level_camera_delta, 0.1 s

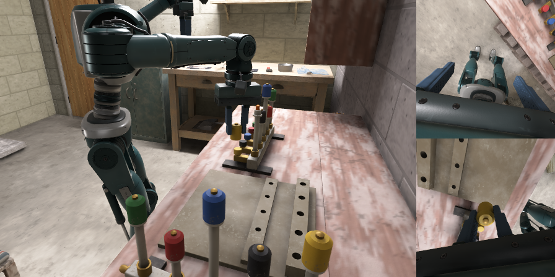R 74 275 686, 0 100 0, -98 0 -19, 29. L -90 69 1168, 0 100 0, 25 0 -97, 110. Base. Camera 458, 0 40 92, 100 0 0

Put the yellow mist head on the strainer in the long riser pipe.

R526468538500500500471 L500500500 B500500500
